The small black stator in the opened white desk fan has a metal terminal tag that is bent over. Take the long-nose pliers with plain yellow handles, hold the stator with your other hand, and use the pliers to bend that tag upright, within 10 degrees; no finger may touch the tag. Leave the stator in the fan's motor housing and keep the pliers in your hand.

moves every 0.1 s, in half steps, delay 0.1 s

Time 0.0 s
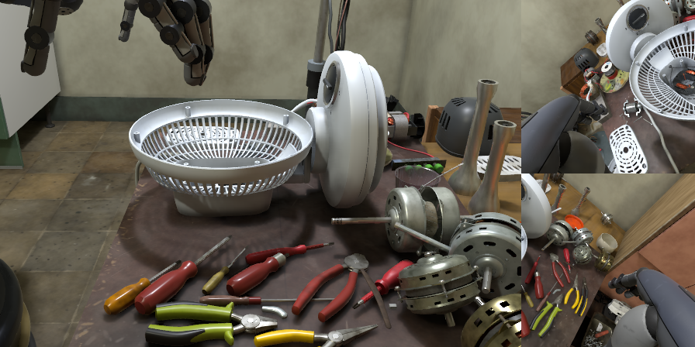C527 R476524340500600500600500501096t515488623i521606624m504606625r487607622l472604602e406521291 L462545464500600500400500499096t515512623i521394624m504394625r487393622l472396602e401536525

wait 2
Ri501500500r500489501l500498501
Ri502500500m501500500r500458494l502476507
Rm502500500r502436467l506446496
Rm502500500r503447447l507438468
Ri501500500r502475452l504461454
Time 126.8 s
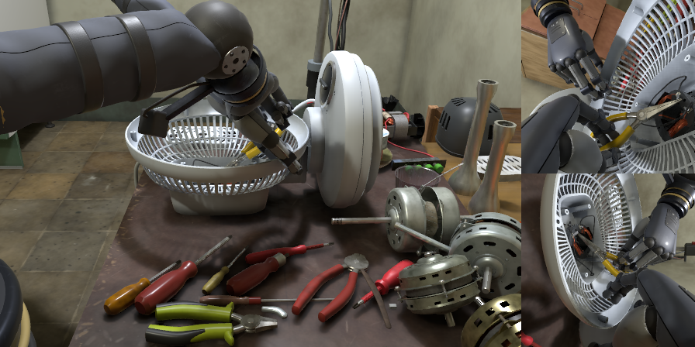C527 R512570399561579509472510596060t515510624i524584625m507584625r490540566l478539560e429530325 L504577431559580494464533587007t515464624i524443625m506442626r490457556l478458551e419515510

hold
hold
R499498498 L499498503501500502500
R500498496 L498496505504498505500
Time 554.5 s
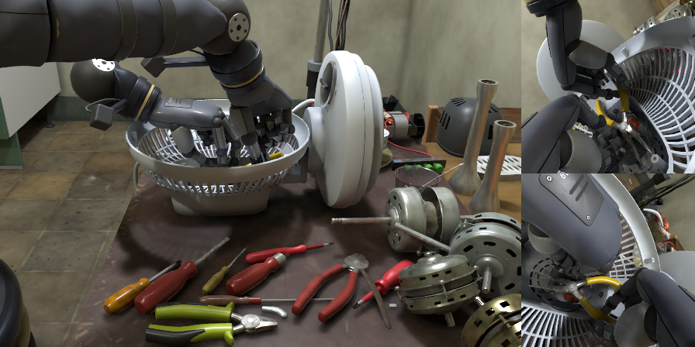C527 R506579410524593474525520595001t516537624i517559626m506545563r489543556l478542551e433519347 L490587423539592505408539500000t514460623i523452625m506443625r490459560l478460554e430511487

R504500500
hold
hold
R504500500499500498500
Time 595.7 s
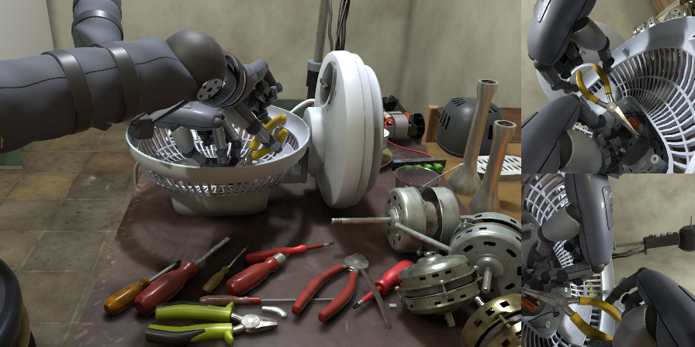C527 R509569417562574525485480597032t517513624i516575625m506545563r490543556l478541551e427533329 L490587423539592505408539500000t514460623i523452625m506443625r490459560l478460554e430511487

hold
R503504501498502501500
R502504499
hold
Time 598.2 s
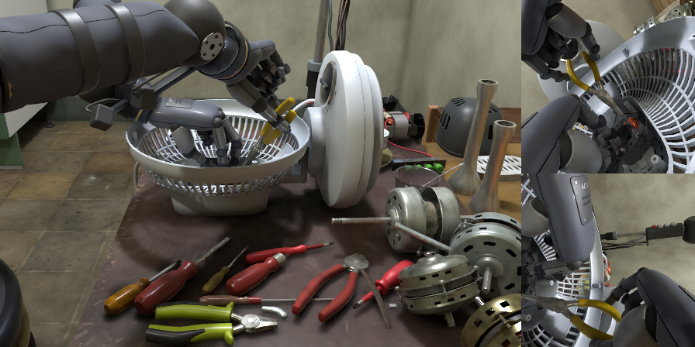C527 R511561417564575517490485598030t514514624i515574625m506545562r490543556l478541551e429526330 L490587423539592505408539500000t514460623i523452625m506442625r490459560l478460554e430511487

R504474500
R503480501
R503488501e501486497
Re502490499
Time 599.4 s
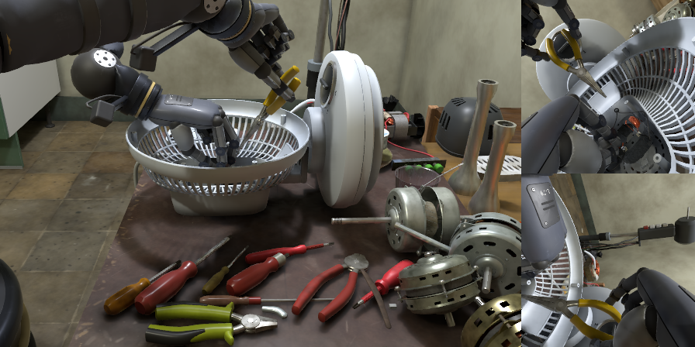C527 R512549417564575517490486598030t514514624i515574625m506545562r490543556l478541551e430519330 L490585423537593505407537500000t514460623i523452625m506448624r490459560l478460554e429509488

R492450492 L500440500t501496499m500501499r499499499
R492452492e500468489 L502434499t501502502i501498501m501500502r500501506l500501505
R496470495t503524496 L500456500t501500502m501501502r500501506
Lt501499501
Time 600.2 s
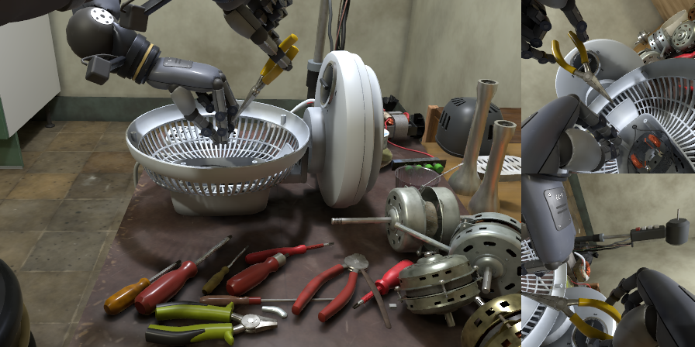C527 R511540416564575517490486598030t516514625i515574625m506545562r490543556l478541551e430514328 L490573423537593505407537500000t515459624i524450625m506449625r490460566l478461559e428501490

Lt501496499i500502500m500502499l501500497
L498494501t501498499i499501499l500500499
L493484505t500501500i500498500m500498500r500500501l500500501
L489470511t500505500i501493500m500493500r500500502
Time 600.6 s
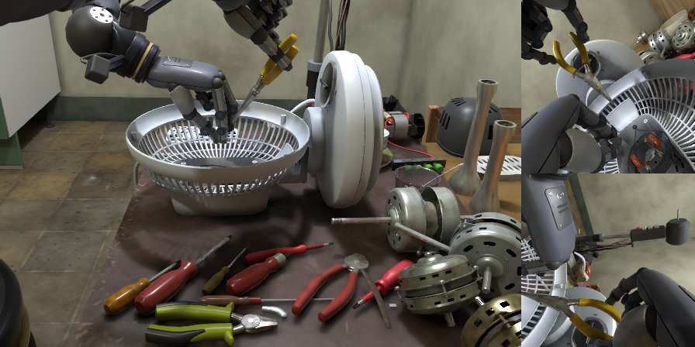C527 R511540416564575517490486598030t516514625i515574625m506545562r490543556l478541551e430514328 L489572424537593505407537500000t515459624i524450625m506449625r490460563l479461557e428500491

Rt501524496 L484458518t500510500i501488501m500488500l500500502
L477450523t500507500i500492500m500492500r500500502l500500502
L471446528t500510500i499490500m500490500
L468446531t500505500i499495500m500495500
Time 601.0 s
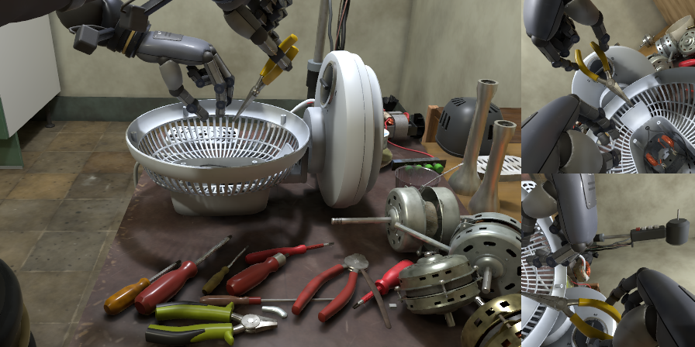C527 R511540416564575517490485598030t516514625i515574625m506545562r490543556l478541551e430514328 L485562428537593505407538500014t515468624i524439625m506439625r490460566l479461559e424494498

L466452532t500509500i500491500m500491500
L469460530t500505500i500495500m500495500
L475470524t500509500i500491500m500492500
Rt500523496 L481480517t500505500i500495500m500495500
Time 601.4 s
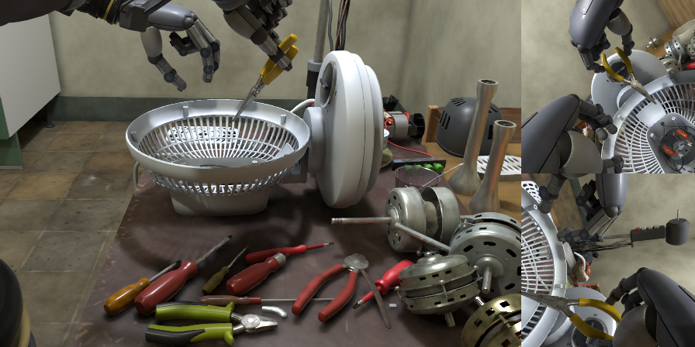C527 R511540416564575517490486598030t516514625i515574625m506545562r490543556l478541551e430514328 L478553435537593505407537500031t515476624i524430625m506430625r490460566l479461560e419488506

R499498498 L488488512t500507500i500493500m500493500
L492492508t500505500
R500498500
hold
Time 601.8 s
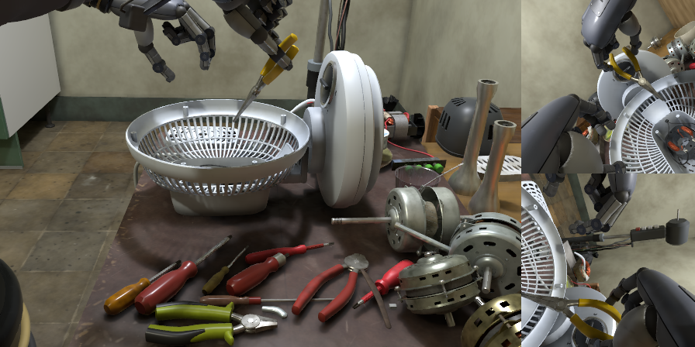C527 R511540416564575517490486598030t515514625i515574625m506545562r490543556l478541551e430514327 L476551436537593505407537500044t515483624i524424625m506423625r490460566l479461560e417487508

hold
hold
hold
hold
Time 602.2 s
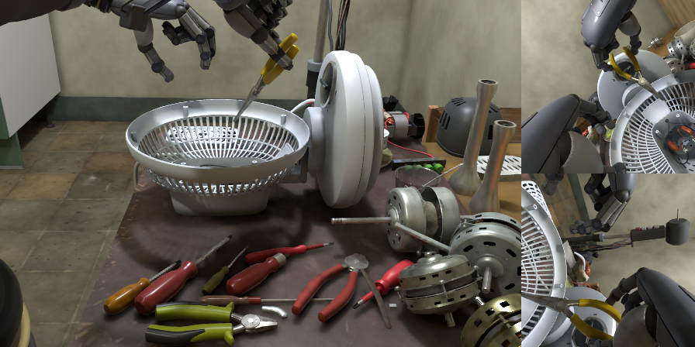C527 R511540416564575517490486598030t515514625i515574625m506545562r490543556l478541551e430514328 L476551436537593505407537500045t515483624i524423625m506423625r490460566l479461560e417487508

hold
hold
hold
hold
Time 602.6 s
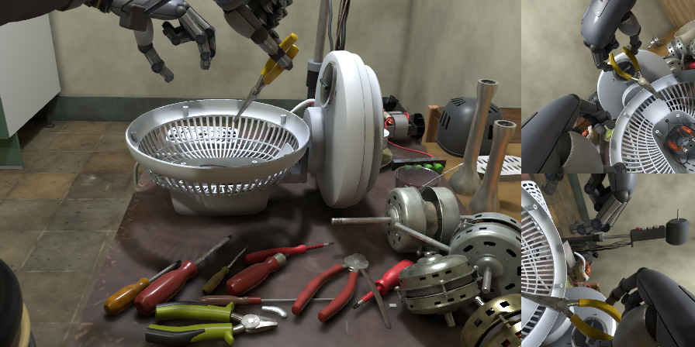C527 R511540416564575517490486598030t515514625i515574625m506545562r490543556l478541551e430514328 L476551436537593505407537500045t515483624i524423625m506423625r490460566l479461560e417487508

done
